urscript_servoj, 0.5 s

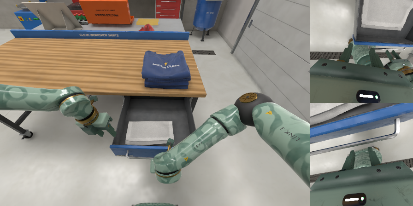R joints 81 9 -127 115 -163 87 100, 308 -42 734, 24 -2 -97, -2 -100 2, 39. L joints 108 52 -126 120 -111 60 44, 403 201 860, 1 -21 -98, -11 -97 21, 50. Torso joints 304. Base. Head 0 49. Camera 158 0 1337, 66 0 -75, 0 -100 0
servoj([1.4156, 0.1588, -2.2126, 2.0156, -2.8457, 1.5265, 1.7495]) # right
rq_move(165) # right
servoj([1.8819, 0.9009, -2.1940, 2.1015, -1.9392, 1.0496, 0.7673]) # left
rq_move(139) # left
set_torso([0.304])
set_base([0.000, 0.000, 0.0000])
set_head([0.0014, 0.8504])

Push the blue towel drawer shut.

servoj([1.4154, 0.1708, -2.2088, 2.0014, -2.8485, 1.5060, 1.7415]) # right
servoj([1.8794, 0.8999, -2.1944, 2.0993, -1.9394, 1.0476, 0.7671]) # left
set_base([0.000, 0.000, 0.0001])
set_head([-0.0001, 0.8497])
